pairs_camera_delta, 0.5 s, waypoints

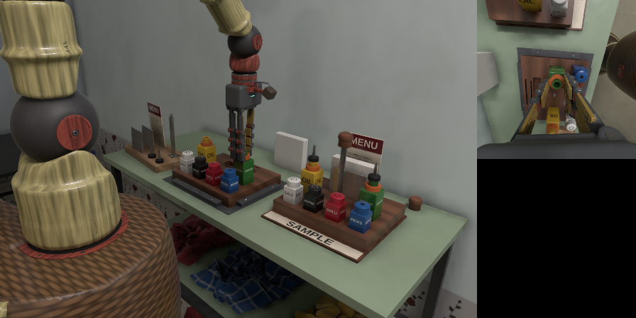R 12 -22 972, -1 93 37, -62 28 -73, 32. Base. Camera 460, 1 -93 -37

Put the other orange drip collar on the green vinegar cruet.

position x=+0 y=+2 z=+1 rotation rx=+0.1 ry=+0.0 rz=+0.1 grip=+13 | base forward=+0 left=+0 turn_left=+0.0
